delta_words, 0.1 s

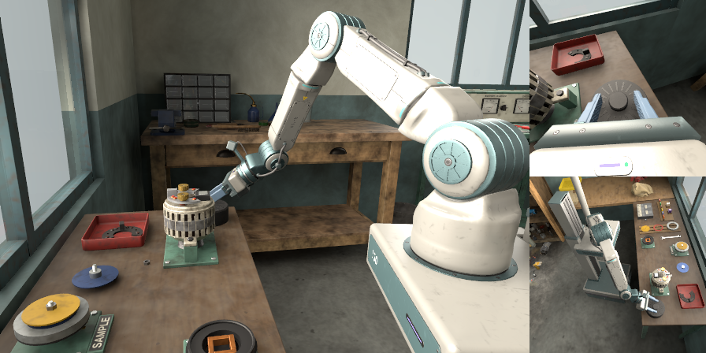R -152 348 1001, -81 59 4, 5 0 100, 58. Base. Camera 412, 1 27 96, 100 -2 0

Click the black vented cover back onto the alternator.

R down 5 tipaway 0
